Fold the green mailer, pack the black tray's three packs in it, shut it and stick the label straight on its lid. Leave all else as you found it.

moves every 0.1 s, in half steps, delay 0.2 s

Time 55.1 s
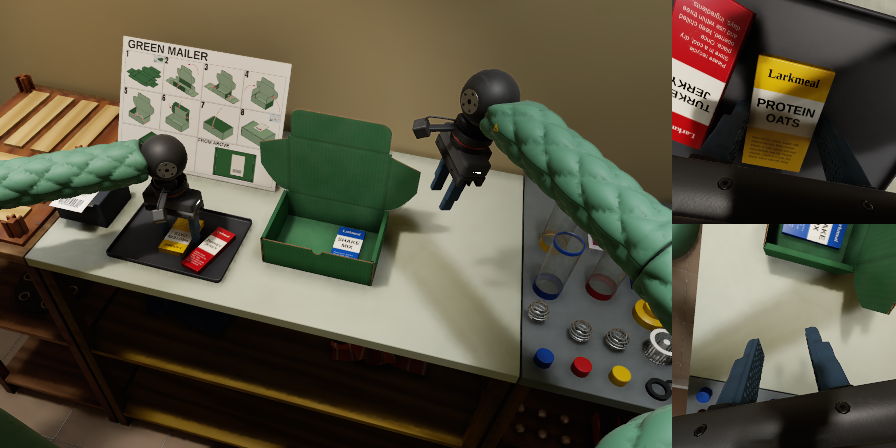C545 R557666432483598504479492598040e615622312 L427722456500600500404500526060e313664401

L500496498500500500497
hold
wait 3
L500480498
L502458498
L504416498
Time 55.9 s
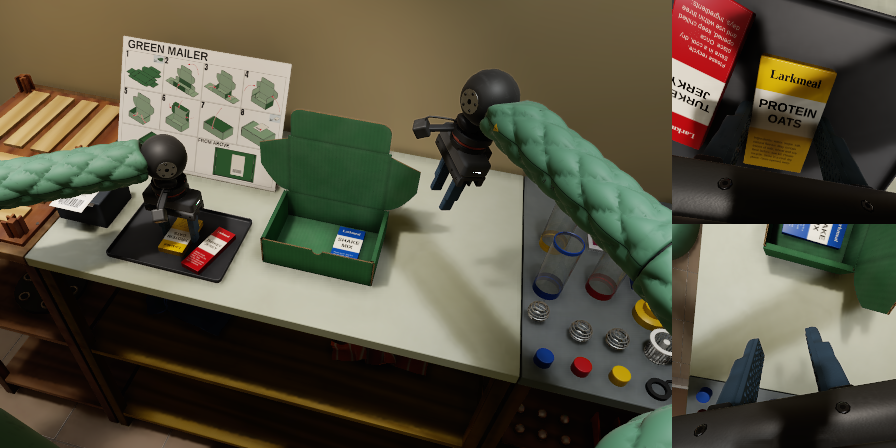C545 R557666432483598504479492598040e615622312 L427721456500600500404500526056e313664401

L512384498e522456509
L550390496e551454526
L594418496500498500500e588462547
L624462497e612476558
L636486499e622484557
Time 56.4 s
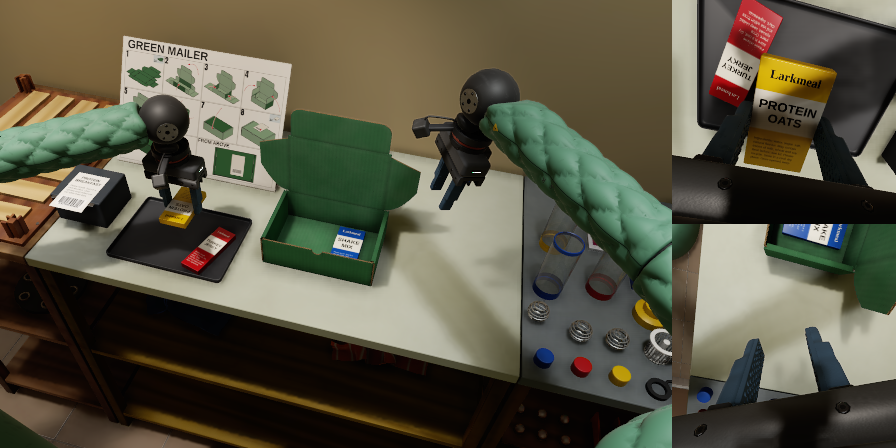C545 R557666432483598504479492598040e615622312 L438697456500600500403500526056e323654406

L642498497e628490553
L640496497e636494549
L638496495e634496541
L632502495e629502533
L618534498e617520528
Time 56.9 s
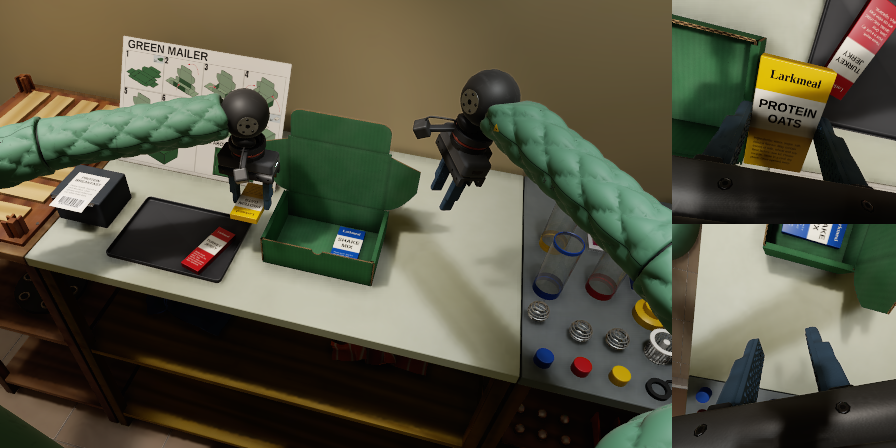C545 R557666432483598504479492598040e615622313 L472695456500600499403500525056e348650416

L594570498502498498500e595538522
L554606500
L514618501
L496588498
L494540496
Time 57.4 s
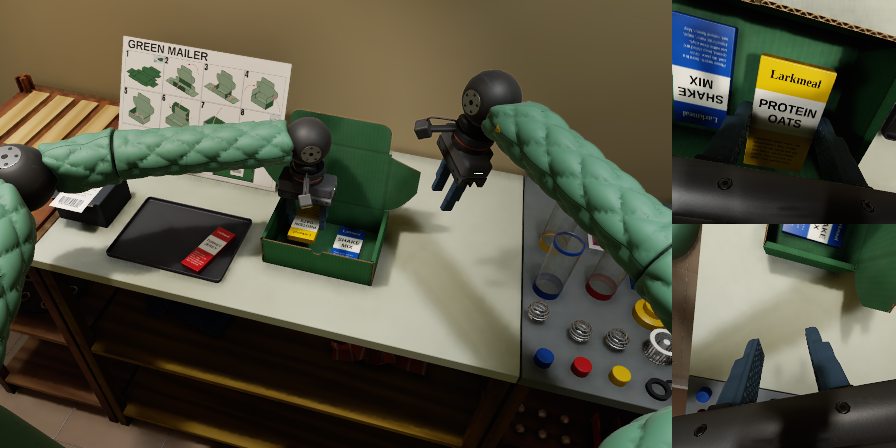C545 R558666432483598504479492598040e615622313 L497713456500600500403500524056e374654423

L498508498
hold
hold
L496498500
hold
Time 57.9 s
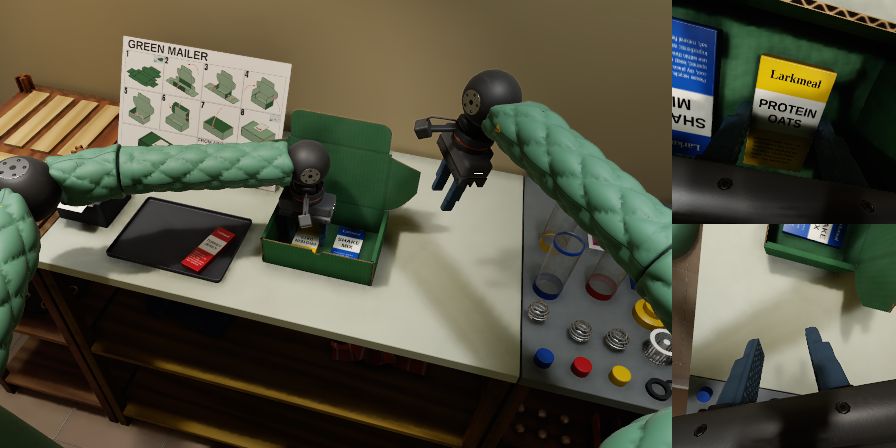C545 R558666432483598504479492598040e615622312 L497722456500600500403500525056e374661424

hold
L496496498
L494496498
hold
L498496500
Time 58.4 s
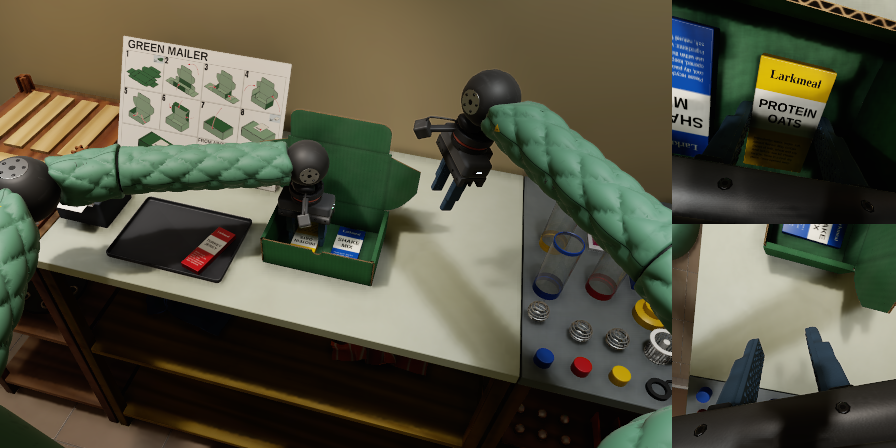C545 R558666432483598504479492598040e615622312 L496722456500600500403500525056e373662423

L498496500
hold
L498496498500500500513
Le512500502
hold
hold
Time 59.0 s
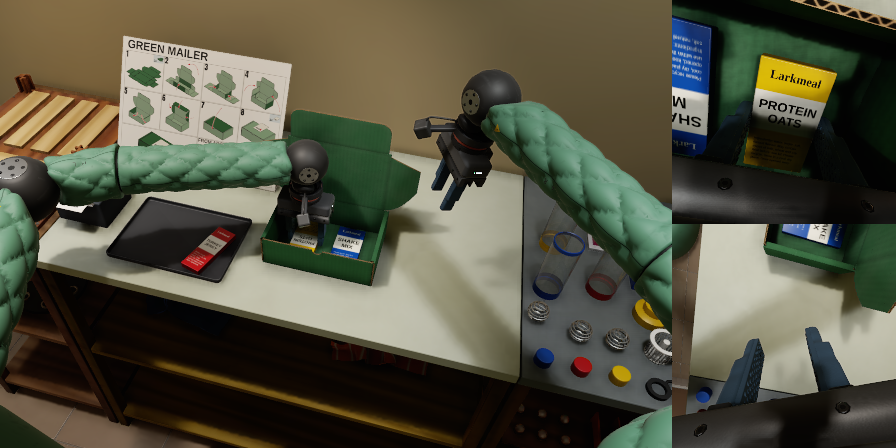C545 R558666432483598504479492598040e615622312 L496722456500600500403500525056e373662423

L496476498
L498426500
L486388497500502500500e502456494
L464384489500506500500e482456491
L431412483500508500500e447468486
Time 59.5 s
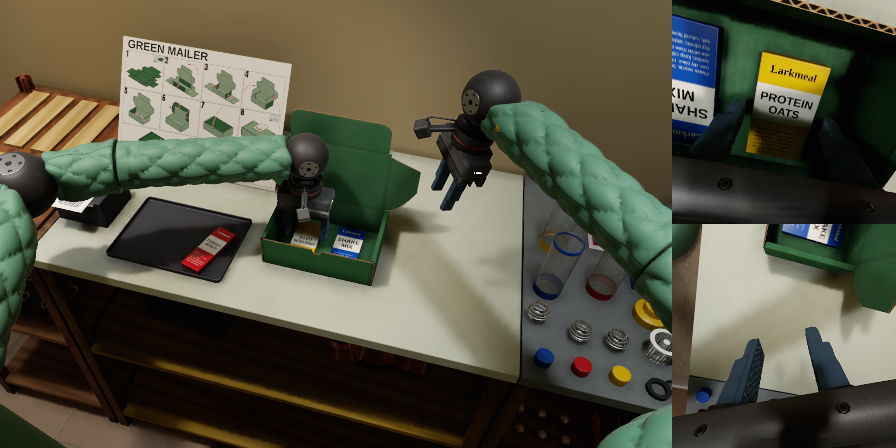C545 R558666432483598504479492598040e615622312 L496712456500600500403500525069e372654422

L401458476500512500500
L383484474500516500500
L377496471498516500500
L375500469498516500500e393518468
L379500469500516500500e396514462
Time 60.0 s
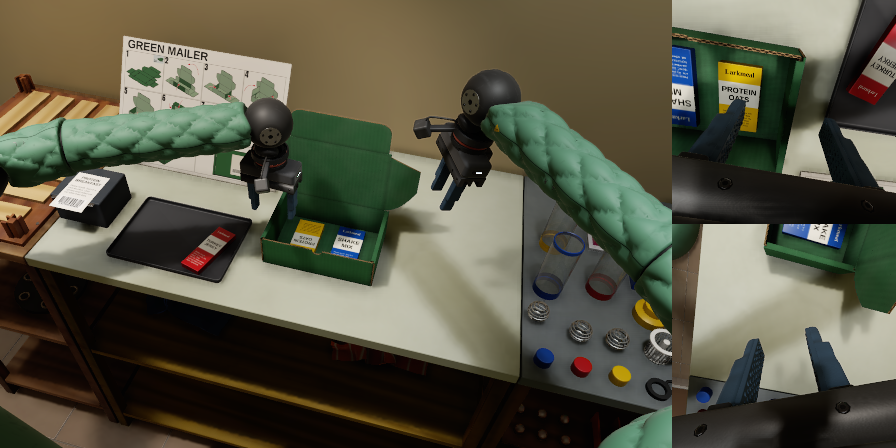C545 R557666432483598504479492598040e615622312 L476697451500600501406500534069e354650418

L385514472500518502500e402526462
L411548477498518502500e427538471
L441558486498516500500
L474532495
hold
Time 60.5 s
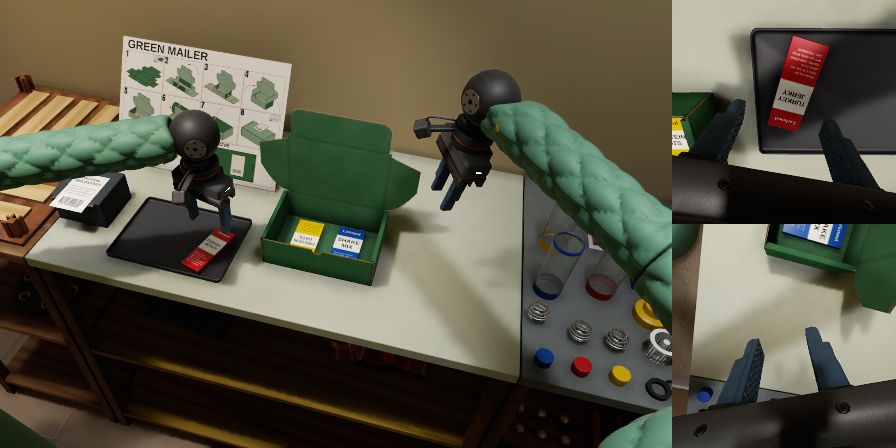C545 R557666432483598504479492598040e615622312 L444703444500600500413500550069e322657406

L502496496
L502496496
hold
hold
L502498498
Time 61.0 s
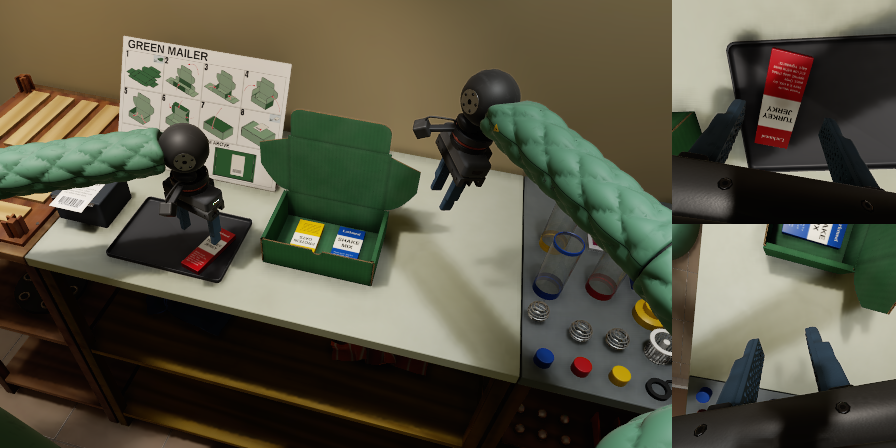C545 R557666432483598504479492598040e615622312 L442706443501600500414501551069e321658406

L504498498
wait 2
L500496498
L500498498500500500491
L504522506
L509552516
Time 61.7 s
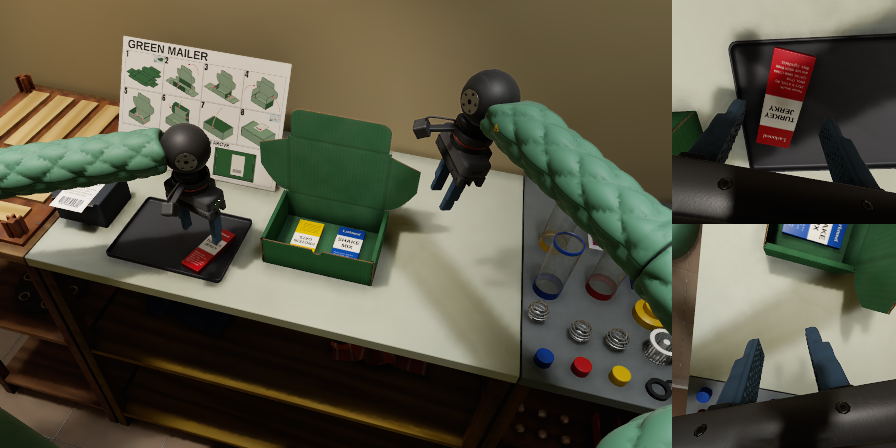C545 R557666432483598504479492598040e615622312 L443706443500600500414501551069e322658406

L509560514
L504548504
L498536498e508512506
L498526496e508512506
L500514498e508510506
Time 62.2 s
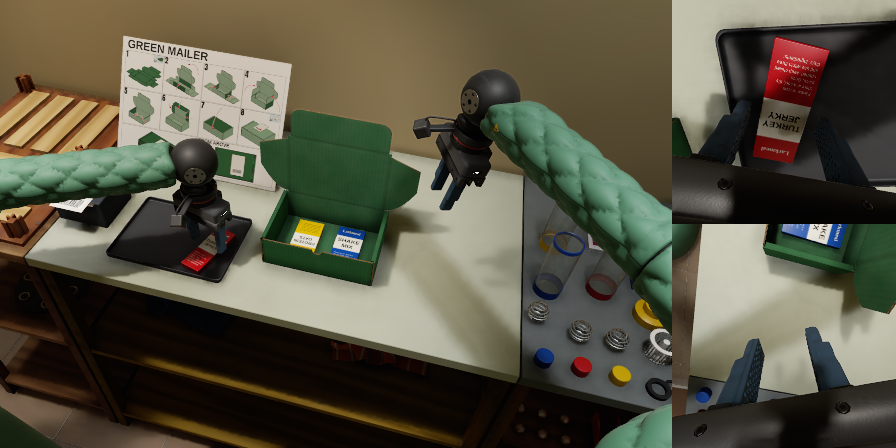C545 R557666432483598504479492598040e615622313 L445717446500600499414501551060e324663408

Le508510506
hold
hold
L498496498502500500497
hold
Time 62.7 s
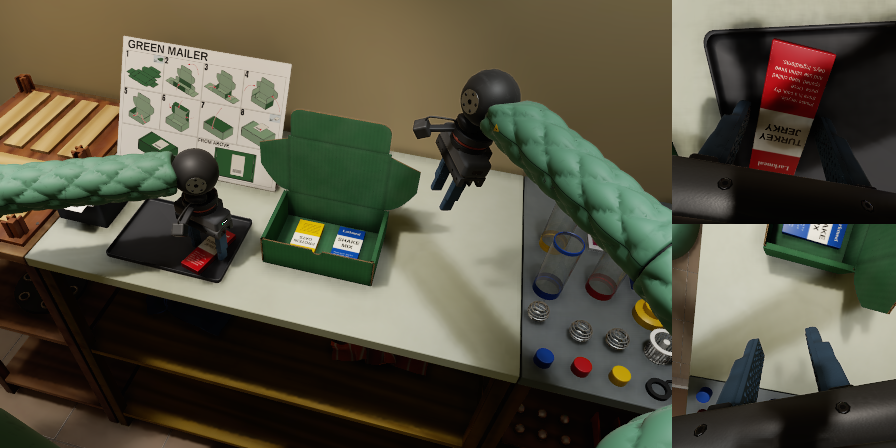C545 R557666432483598504479492598040e615622312 L444722446500600500414501551060e324664408

hold
L500496498500500500497
hold
L500498498500500500497
L500498498
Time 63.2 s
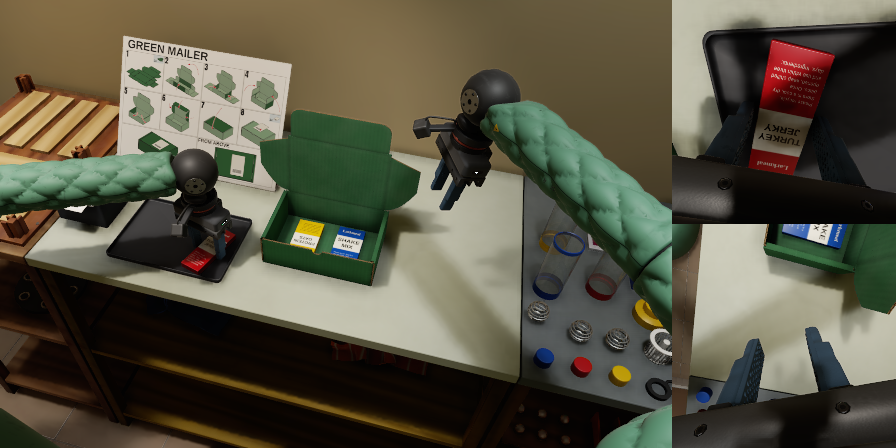C545 R557666432483598504479492598040e615622312 L444721446500600500414500551054e323664407

L500498498500500500497
L500496498
L500496498500500500497
hold
L500498498500500500497
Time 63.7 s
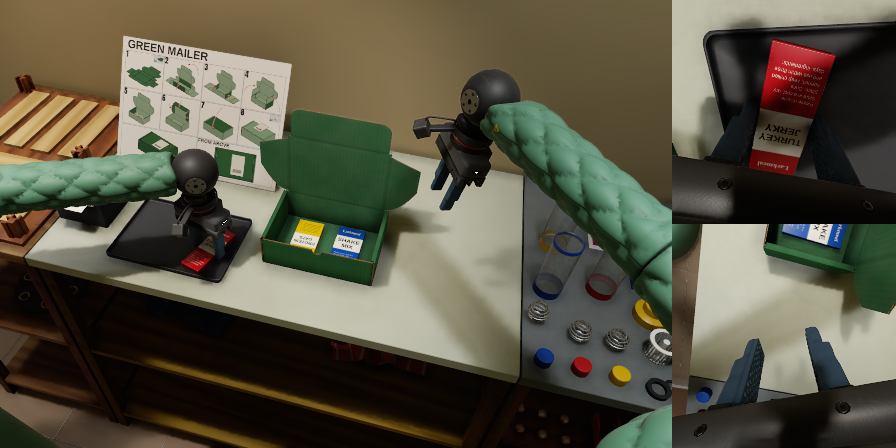C545 R557666432483598504479492598040e615622312 L444722446500600500414500551048e323664408

hold
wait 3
L500480498
L500458498
L500418498500494500500
L508388500500486500500e522452505
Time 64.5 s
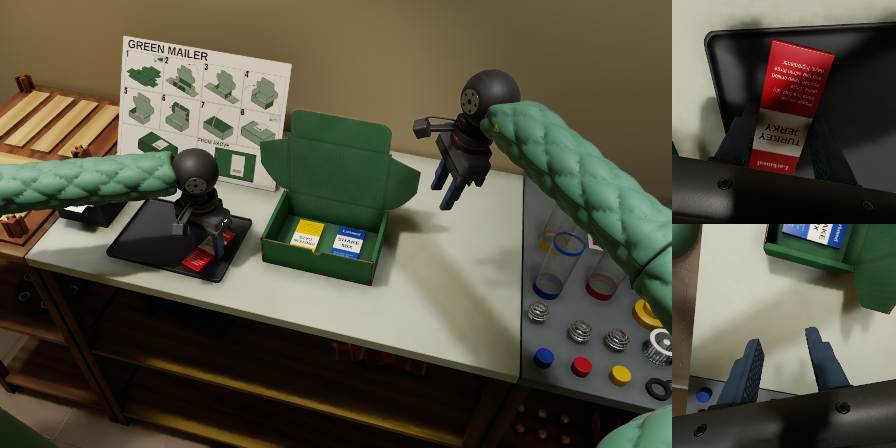C545 R557666432483598504479492598040e615622312 L444720446500600500414500551045e324664408

L544390506500482500500
L583418513500482502500
L613458520500484502500
L625486523500486500500e630486547
L627498523500486500500e632490541
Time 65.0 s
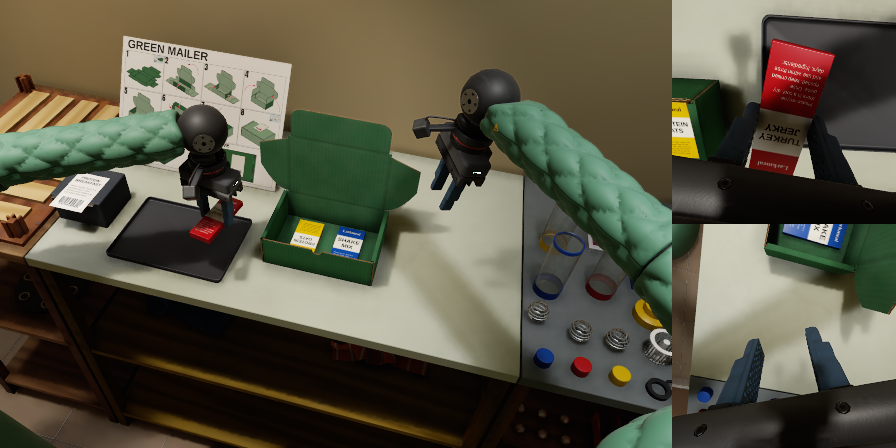C545 R557666432483598504479492598040e615622312 L454697448500600500409500541045e333652411

L627500521502484500500e633494535
L619520520502486498500e623512529
L605548518502488498500e613532526
L564590512e571552519
L522610505e529560513
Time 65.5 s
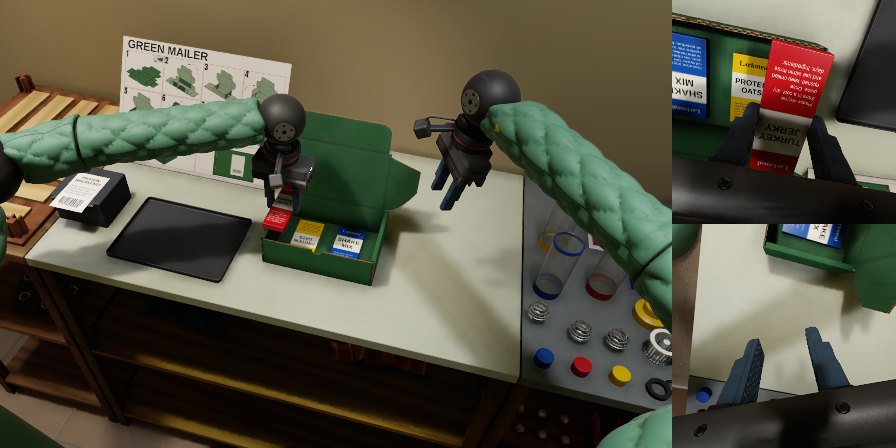C545 R558666432483598504479492598040e615622312 L490698455500600500404500527045e371651422

L498582500
L496538498
L498508496
hold
hold
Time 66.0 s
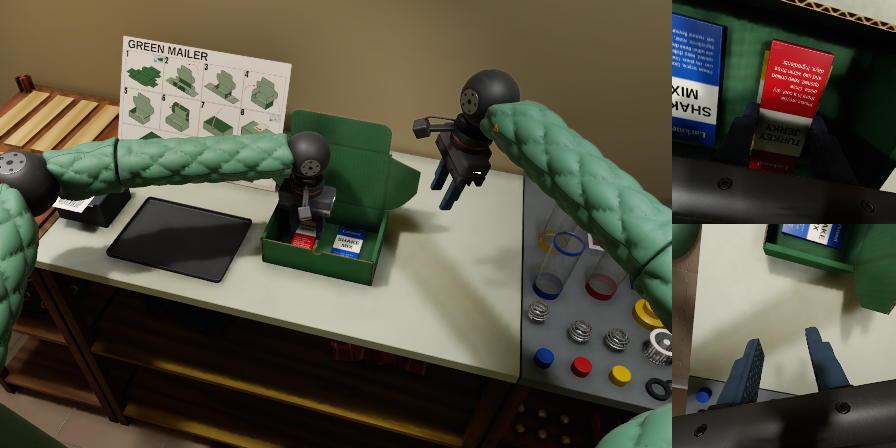C545 R557666432483598504479492598040e615622312 L496718456500600500403500525045e374659423

hold
hold
hold
L496496500
L494496500
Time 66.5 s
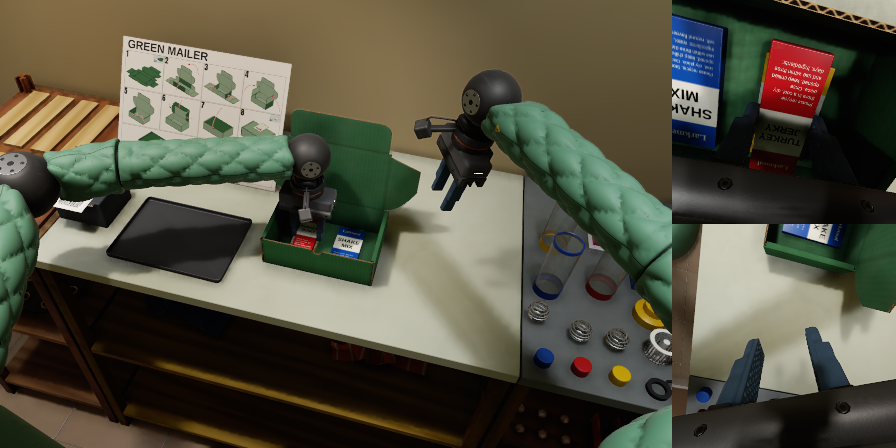C545 R558666432483598504479492598040e615622312 L496718456500600500403500525045e374659423

hold
hold
hold
L498498498500500500513
hold
hold
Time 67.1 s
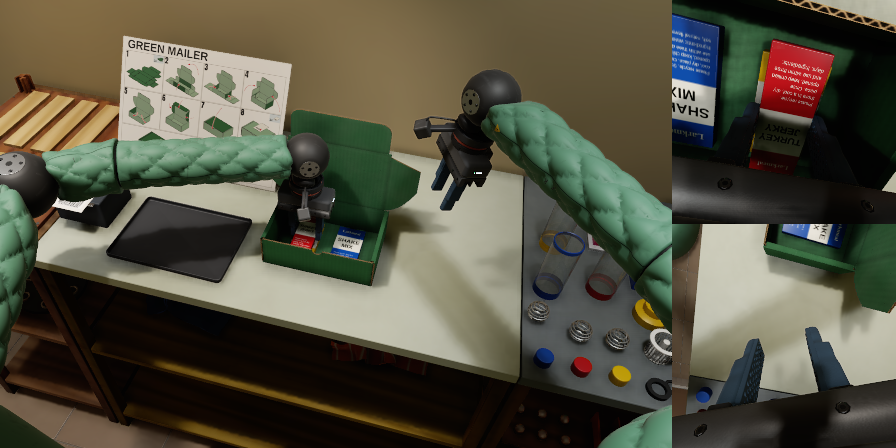C545 R558666432483598504479492598040e615622312 L496718456500600500403500525045e373659423

hold
R494496504500502498500 L498476498
R489496518498508496500 L496424498
R485494531498514496500 L490382500500508498500e506454494
R483494535498516496500 L474370501502524496500e490450490
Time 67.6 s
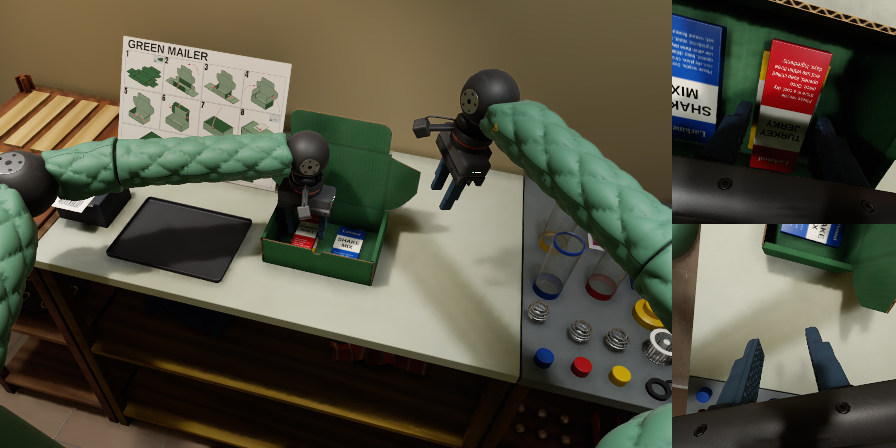C545 R557666433484599504480493598040e615622313 L496715456500600500403500525058e373658423

R483496533498516494500 L460384502502542496500e474466489
R481496535498516494500 L450402504502554494500e468482491
R483494535498514494500 L446424506504558494500e462492491
R483496535496514496500 L442428508504560492500e458498492
R483496533498516496500 L444430506504560494500e462500491
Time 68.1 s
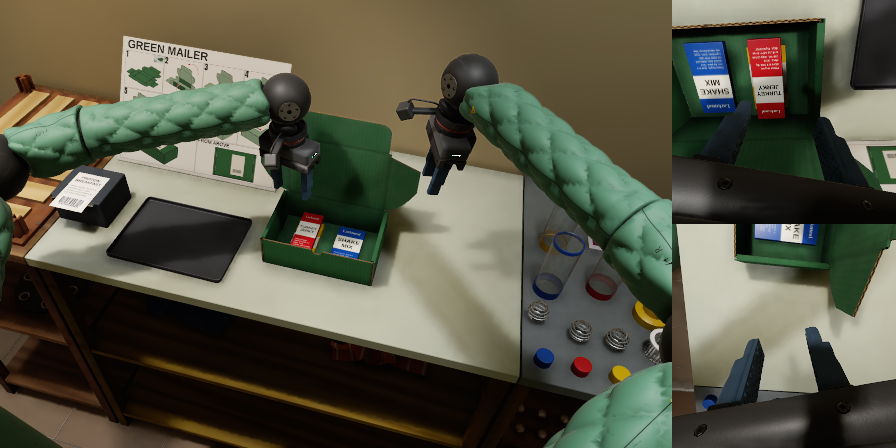C545 R553666443489599504495496600040e607618322 L487685457504600501417503556058e366647420

R485496533498516494500 L448432506504562494500e470502493
R485494533498514494500 L456438512504562494500e478504495
R483496535498514496500 L469450527504562492500e494508500
R483496535498516496500 L486466541504560494500e514516507
R485496535496516494500 L504480554504562494500e539518515
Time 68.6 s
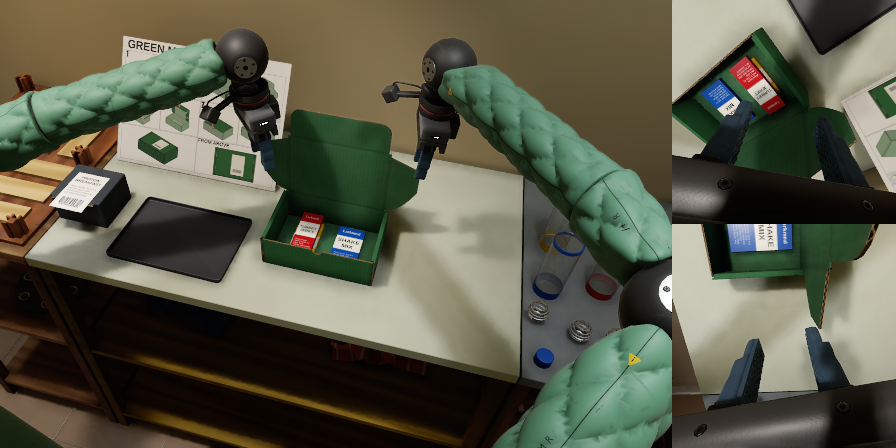C545 R549665452493600502509499600040e599615331 L474667461512599500462504592058e353644417

R487496535498514494500 L517490567504562494500e555518518
R487496533498514496500 L525498573504560494500e567522519
R487494527498514496500 L526500563504552494500e571518519
L515500533504528496500e542514510
hold
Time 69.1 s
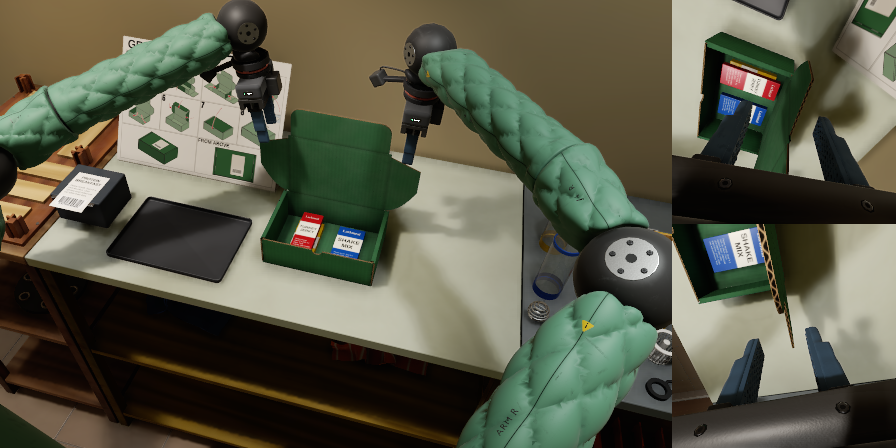C545 R545665463497600499523502597040e589613341 L476664478517598494517503598058e361647419

R500494494 L500494494502500500500
hold
hold
hold
R500498500 L502500500
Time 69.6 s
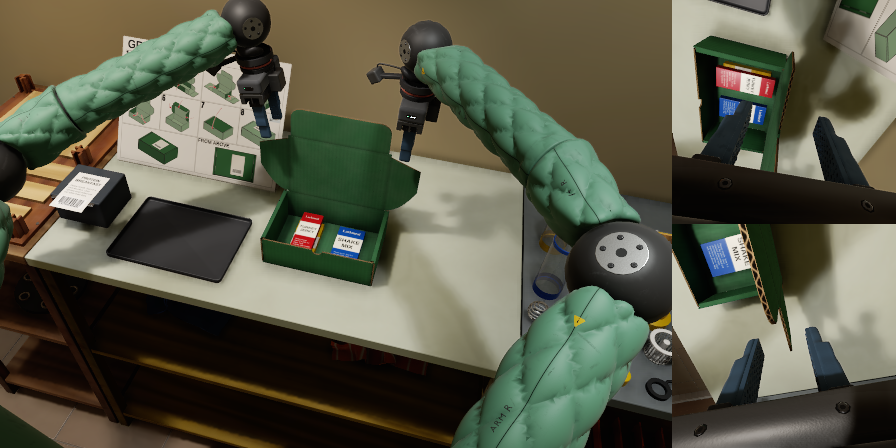C545 R545665463498600499525501597040e586613342 L478664480518598494525501597058e365648420

R500496500 L504498498
L504498496
hold
hold
R500520498500500500484 L504518498500500500466
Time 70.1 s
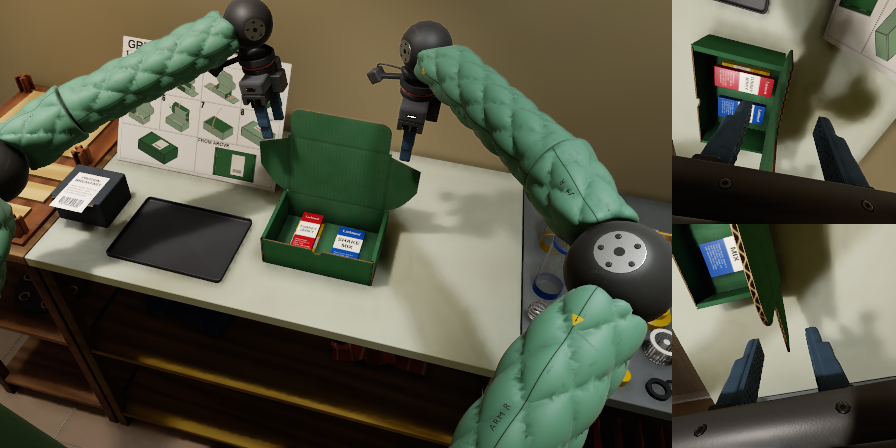C545 R545665464498600499525501597040e586613343 L478665481518598494525501597058e365648420

R500542496 L508540496
R500550496 L510550496
R500546496500502500500e497526520 L510544496e512526508
R500526496 L504524496
L500504496500502500500
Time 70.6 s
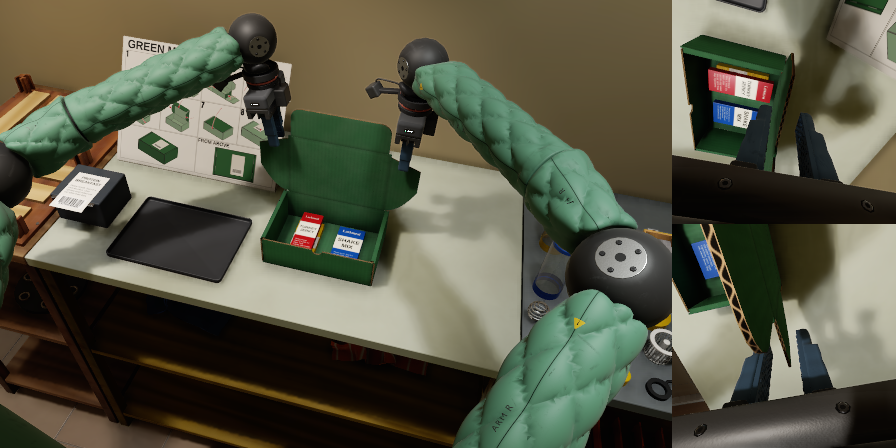C545 R545674464498600499525502597024e588616343 L480674480517598494525501597024e365652421

hold
L500496496
hold
hold
R498496498
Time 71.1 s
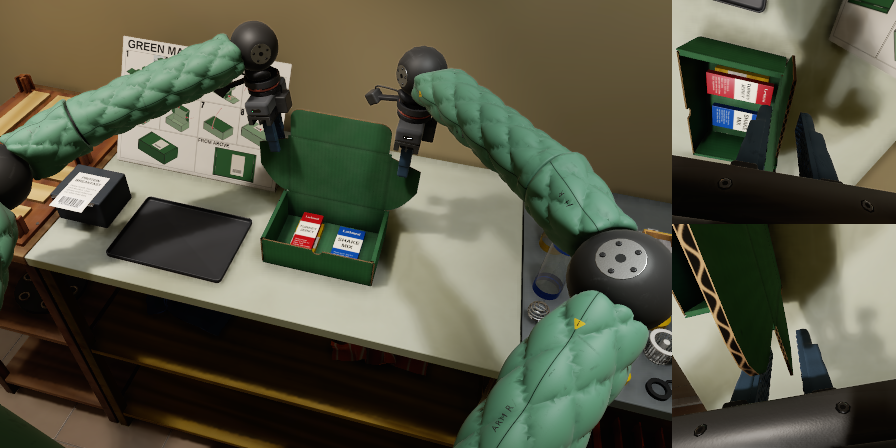C545 R545676463498600499525502597024e588617343 L480676480517598494526501597024e365653421

L498494496
hold
hold
hold
R500498498500500500476 L502498498498500500476
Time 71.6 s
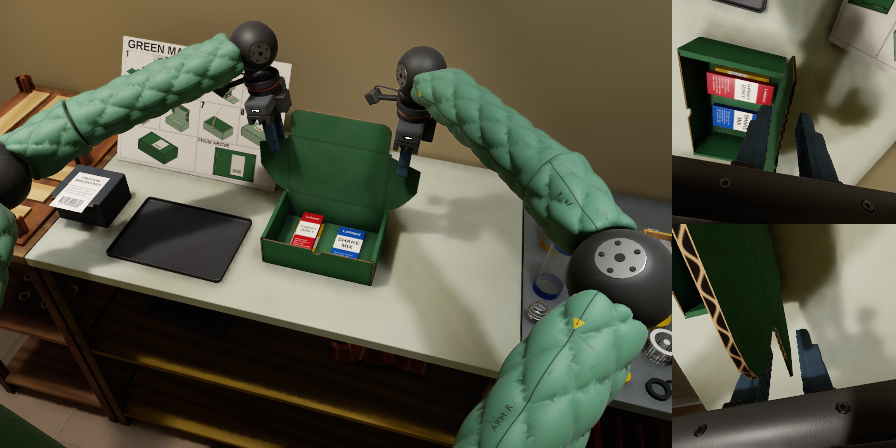C545 R544676463498600499525502597024e588617343 L480676480517598494526501597024e364653421

R500498498498500500500
L500498498
R500498496500502500500 L498498498500496500500
R498498492502514500500 L498498494502484500500
R498498488502532500500 L498498490502468500500
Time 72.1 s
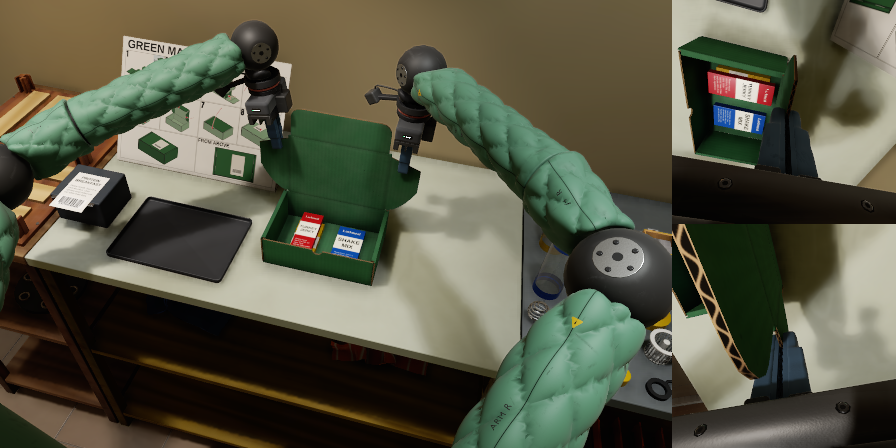C545 R544676464498600498526502597002e588617344 L480676480517598493525503597001e365653421

R493498484502552500500 L497498484502448500500
R491498482502566500500e490486502 L499498482502434500500e492492494
R487498482502576500500 L501498480502424500500e492488496
R485498483504580500500 L503498478502420500500e500488498
R483498485504576500500 L507498480502424500500e508490500
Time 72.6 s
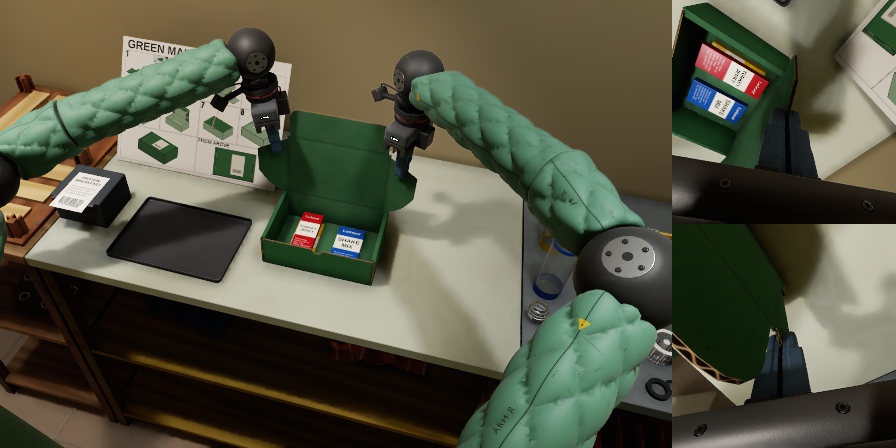C545 R543676460499600500564501577002e588613341 L480676477518598503482501598001e361652420

R484498489504576500500 L509498482502426500500e516488501
R482498491504576500500 L511498484502426500500e520486501
R482498493504574502500 L513498483502426498500e526486503
R482498495504574502500e491510516 L515500485502426498500e532488505
R482498497504574502500e493516520 L516498487500426498500e536490505
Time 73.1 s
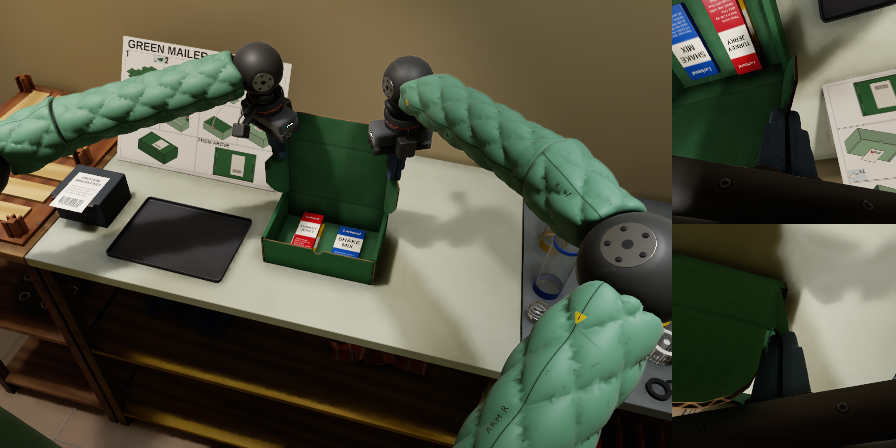C545 R538676457500600504600499510002e584603337 L482676472511598518418499557001e360645418

R484498499502568502500 L516498489500432498500e538488505
R484500495506554500500e493506514 L512500488504446496500
R485508477526530495500e529510481 L501508472524470491500
R486518456546506488500 L492518452544494488500
R488528442557488482500 L484528443558512488500
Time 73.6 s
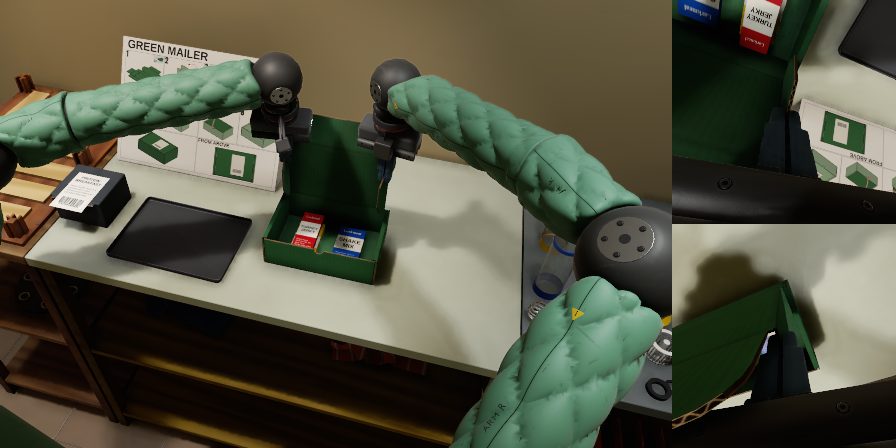C545 R534677456504599513591502458002e586601334 L485677469504595530400502508001e362640418

R490534444555480476500 L482536447560520492500
R492538452553480476500 L484540455556520496500
R493538462545488478500 L487540462550514496500
R495538468541494482500 L491540468546508494500e480532501
R493540472541496484500e531546513 L493542472546504492500e492536504
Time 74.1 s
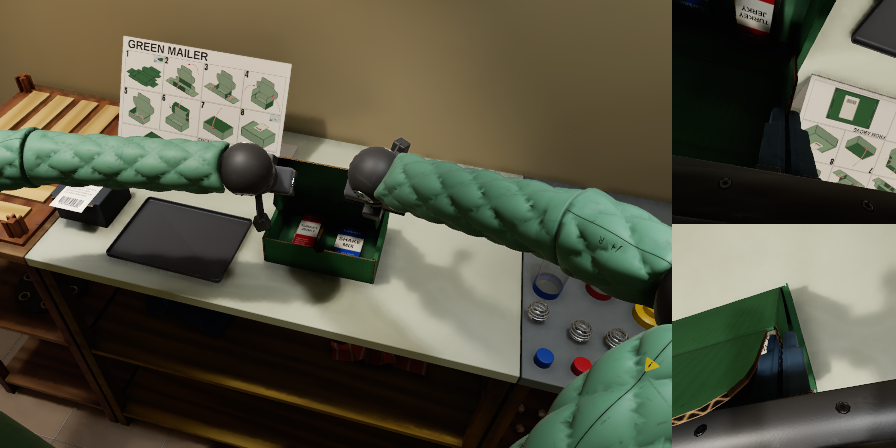C545 R532686443516578561596502472002e594594316 L481685456518566572403502522001e345646414

R493542474542498486500e559596528 L495544474544500490500e500546510
R495544482542500488500e567628537 L497546480544500490500e509556514
R497548486546500488500e554628544 L497550482546500488500e515562515
R496540488540500488500e528594541 L497544486540500490500e517556517
R496518494520500493500e509548528 L498524492520500495500
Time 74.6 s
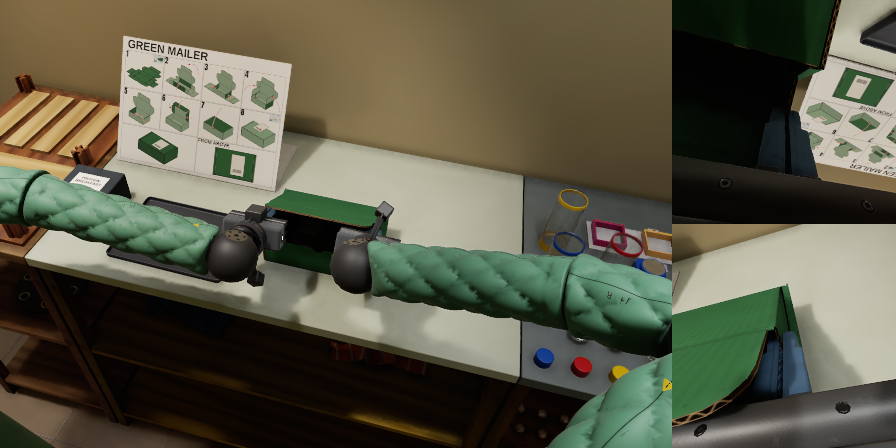C545 R531697437523547585596502474002e605611319 L479696451524532592403502524001e343654415

R496502498e501518514
Re496504508
hold
R500494502500500500529 L502500498498500502512
hold
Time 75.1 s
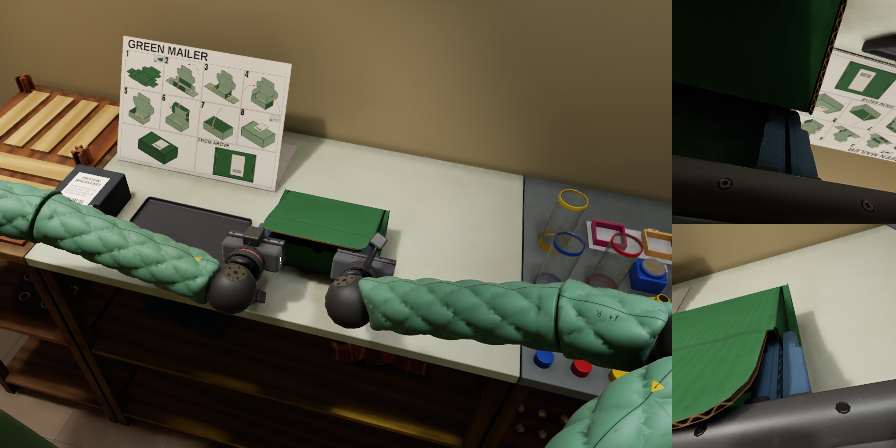C545 R530701435524534591597502474002e609623323 L479700449525517595403502525001e345660417

hold
hold
hold
hold
R495488482498498498500e508514498 L488490488496502500500
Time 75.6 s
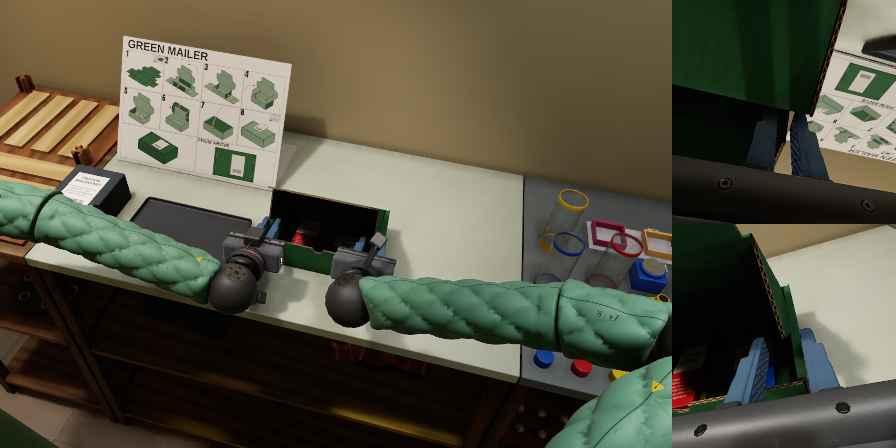C545 R530701436524534591597502474031e609623323 L479701449525518595403502525013e345661417

R482468445496494494500e523516475 L460472459484504501500
R467446421491488486500e525500461 L440460458470508499500
R459428429483478475500e510476458 L438458506456514500500
R454420448475470463500 L446464560442518498500
R453418468470464457500 L480478597436520498500
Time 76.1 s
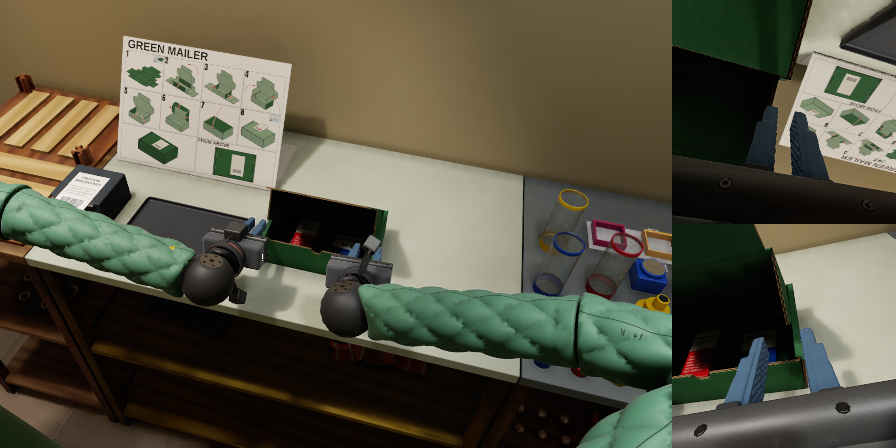C545 R525693424520537591598493481031e613623317 L471695443529533590404506529013e335657412

R451414482466460455500e448386458 L512490614436520496500e500530504
R458418502466462457500e435384466 L532498615440518496500e539554531
R457416516468462457500e423390477 L534504613440520498500e564540540
R457420524470462459500e420408491 L545510590442520498500e588520547
R457416530470462457500 L567520566440518498500
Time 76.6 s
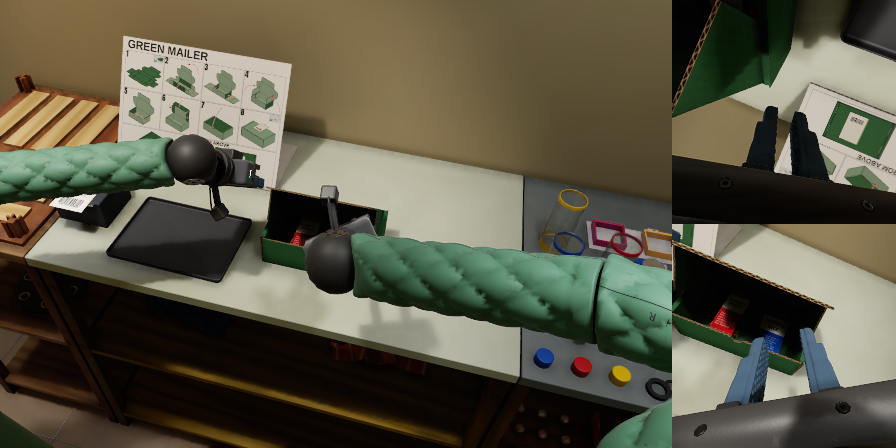C545 R513672419509556582587455521031e604597303 L470692471543574551411527536013e324658407

R459418540468462455500 L587534537436520498500
R464434551468460455500 L600546506438520496500
R466456563468458455500 L603560482438520496500
R471484579466458453500 L599576464436520498500
R479506575472466461500e438516600 L573570461446516500500e621564519
